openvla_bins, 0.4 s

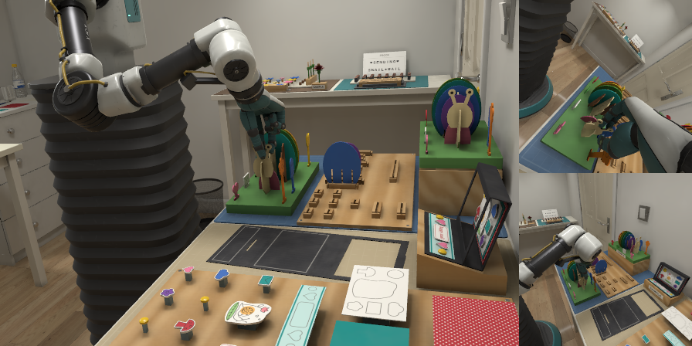R 7 -46 984, 18 94 28, 30 -33 90, 16, tips 13 34 124, 22 62 126, 4 67 125, -10 43 56, -22 42 51. Base. Camera 383, -9 -95 -31

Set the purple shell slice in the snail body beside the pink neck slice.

128 125 128 128 128 128 38 128 128 128 128 127 128 128 128 128 128 128 128 128 128 128 128 128 128
